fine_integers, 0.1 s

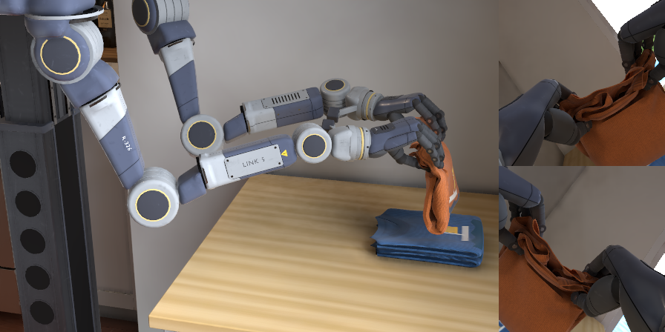R 689 15 221, 73 25 -64, 61 21 77, 5, tips 14 30 124, 21 50 125, 1 50 127, -13 48 122, -28 49 110. L 686 134 220, 72 -25 -64, -61 22 -76, 2, tips 18 -40 123, 21 -59 126, 4 -56 125, -13 -52 122, -27 -53 109. Base. Camera 700 -1314 707, -25 90 -36, 97 26 -1
68892,1519,22054,14390,20084,9394,460,1449,3020,12400,2051,4990,12548,147,4969,12688,-1303,4814,12249,-2768,4907,10955,68592,13447,21973,-14289,20225,-9373,246,1788,-4013,12299,2054,-5887,12574,429,-5632,12455,-1267,-5219,12214,-2705,-5349,10938,0,0,0

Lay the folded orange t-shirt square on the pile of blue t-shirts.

71520,2307,21555,14395,20054,9403,0,1859,6121,11187,1912,3084,11646,540,3802,12014,-1278,4715,12202,-2761,4904,10955,71097,14317,21368,-14318,20192,-9346,0,1878,-6521,11088,1991,-4165,11896,433,-5015,12181,-1262,-5243,12199,-2712,-5344,10938,-5,-11,1
